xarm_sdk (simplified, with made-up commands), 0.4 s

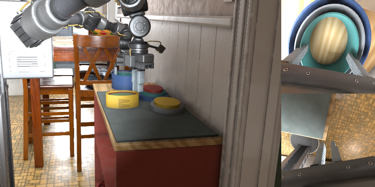R 410 -320 206, 0 0 -100, 40 -92 0, 15. L 565 606 69, 1 0 -100, 100 -2 1, 106. Base. Camera 134 -1386 451, 25 94 -23, 97 -25 2
right.set_servo_cartesian([409.5, -320.5, 206.2, -180.0, 0.1, 23.3])
right.set_gripper_position(119)
left.set_servo_cartesian([564.7, 605.8, 69.0, 179.7, -0.1, 88.8])
left.set_gripper_position(817)
base.move(0.0, 0.0, 0.0)

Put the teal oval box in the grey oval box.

right.set_servo_cartesian([409.5, -320.5, 206.1, -180.0, 0.1, 23.3])
left.set_servo_cartesian([564.7, 605.6, 69.0, 179.6, -0.1, 88.7])
left.set_gripper_position(739)
